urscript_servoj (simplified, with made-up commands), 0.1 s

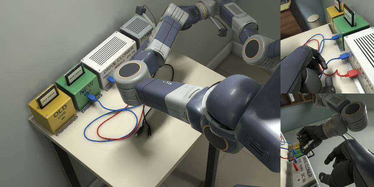R joints -11 50 47 38 57 -103 -132, 604 -15 128, 38 81 -45, -38 58 72, 11, tips 15 29 125, 15 65 125, 6 44 74, -10 41 66, -21 39 60. L joints 7 73 -89 62 45 -112 166, 572 138 80, 35 9 -93, 29 -96 2, 8, tips 18 -31 106, 18 -64 108, 6 -43 74, -10 -41 65, -21 -39 59. Torso joints 568. Base. Camera -226 610 1112, 53 -32 -78, -59 -80 -7
right: servoj([-0.1937, 0.8759, 0.8262, 0.6706, 0.9987, -1.7903, -2.2952])
right: rq_move(226)
right: set_thumb([0.015, 0.029, 0.125])
right: set_index([0.015, 0.065, 0.125])
right: set_middle([0.006, 0.044, 0.074])
right: set_ring([-0.010, 0.041, 0.066])
right: set_little([-0.021, 0.039, 0.060])
left: servoj([0.1247, 1.2770, -1.5495, 1.0839, 0.7870, -1.9582, 2.8943])
left: rq_move(234)
left: set_thumb([0.018, -0.031, 0.106])
left: set_index([0.018, -0.064, 0.108])
left: set_middle([0.006, -0.043, 0.074])
left: set_ring([-0.010, -0.041, 0.065])
left: set_little([-0.021, -0.039, 0.059])
set_torso([0.568])
set_base([0.000, 0.000, 0.0000])

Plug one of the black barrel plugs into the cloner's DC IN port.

right: servoj([-0.1914, 0.8773, 0.8254, 0.6666, 0.9977, -1.7892, -2.2971])
right: rq_move(228)
right: set_thumb([0.015, 0.028, 0.124])
right: set_index([0.015, 0.066, 0.125])
right: set_middle([0.006, 0.043, 0.074])
right: set_ring([-0.010, 0.040, 0.065])
right: set_little([-0.021, 0.039, 0.059])
left: servoj([0.1268, 1.2817, -1.5568, 1.0904, 0.7975, -1.9612, 2.9002])
left: rq_move(233)
left: set_thumb([0.018, -0.030, 0.106])
left: set_ring([-0.010, -0.040, 0.066])
left: set_little([-0.021, -0.040, 0.059])
set_base([0.000, 0.000, -0.0002])
